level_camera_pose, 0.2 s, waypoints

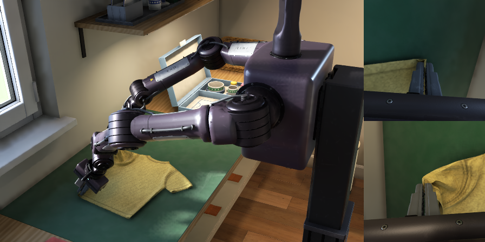R -282 875 1497, -45 86 26, 84 50 -21, 2. L -372 927 1267, -48 83 28, -71 -56 42, 2. Base. Camera 954, -1 46 89, 100 2 0
R430719624455586526584550479002 L407732567452583528429444542002 B500500500

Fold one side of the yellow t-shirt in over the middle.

R431718623454585527583551479000 L407731566451583528429444542000
